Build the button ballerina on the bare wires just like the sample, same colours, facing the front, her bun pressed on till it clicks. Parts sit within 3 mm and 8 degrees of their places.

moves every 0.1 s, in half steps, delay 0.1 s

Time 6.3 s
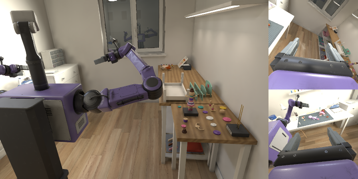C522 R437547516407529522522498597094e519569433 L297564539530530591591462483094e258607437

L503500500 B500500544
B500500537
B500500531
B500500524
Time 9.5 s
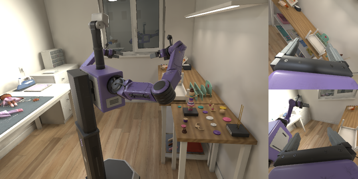C522 R541547532459529586590498544094e529569419 L472564655589530534544462419094e359606617

B563494414
B561494417
R498500497 L498498497 B559495421
B557495425
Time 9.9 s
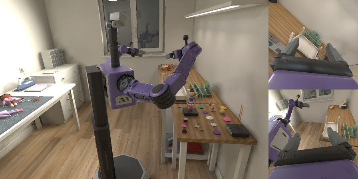C522 R566547516481529594598498521094e526569409 L529564652595530511523462411094e410606643

B554495429
B550496432
R499500498 B547496439
B543497444
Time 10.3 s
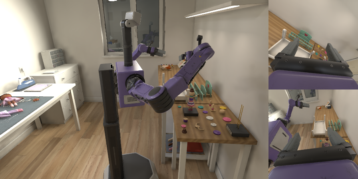C522 R583548498501529596600498500094e522569401 L575565639595531492504462408094e458606654

B540497450
B535498456
R498498501 L496500501 B531498462
B526498469
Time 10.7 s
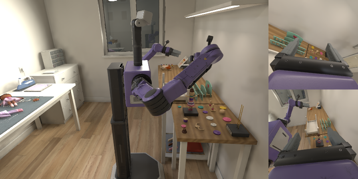C522 R593548482515529595599498485094e518569396 L606564623592531477490462408094e495606656

R497498502 L494498502 B521499475
B517499482
B512499487
L496498505 B507499492
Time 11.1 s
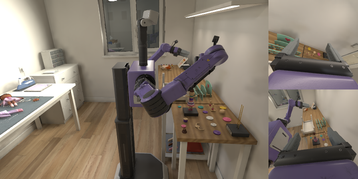C522 R597547474522529593597498477094e516569393 L621564614591530470483462409094e515606654

hold
L495498503
hold
hold
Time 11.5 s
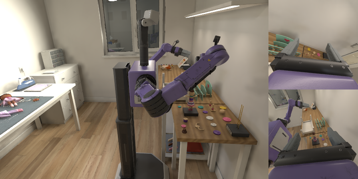C522 R598547474523529593597498477094e517569393 L622564614590530470483462409094e518607654

hold
hold
hold
hold
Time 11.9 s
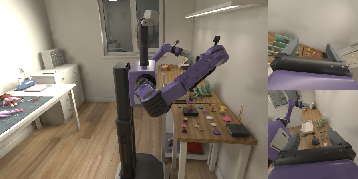C522 R598547473523529593597498477094e516569393 L622564613590530470482462409094e518607654

hold
hold
R506508505498502501497 L504506499501502502497 B500500500
R510520515 L512514499503506505489
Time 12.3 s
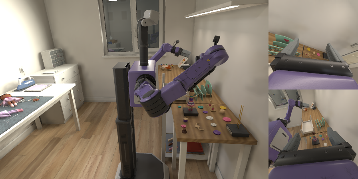C522 R598547473523529593597498477093e516569393 L622564613590530470482462409093e518607654

R525542532494506502493 L522528499509512509500
R536560548491510501483 L530542498513518515489
R551582562488514504500 L542558497518522519500
R558594572486516505489 L549568497522528521488
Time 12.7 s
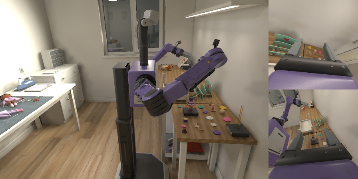C522 R602554478526532591596498473074e517568393 L625568613586536465478465409072e519605655

R562604578485516506500 L555574498525530522500
R562608581485518506490 L555574498527532520493
R563610583485518506500 L555574498527534520500
R563610583485518506490 L553572499528534519500
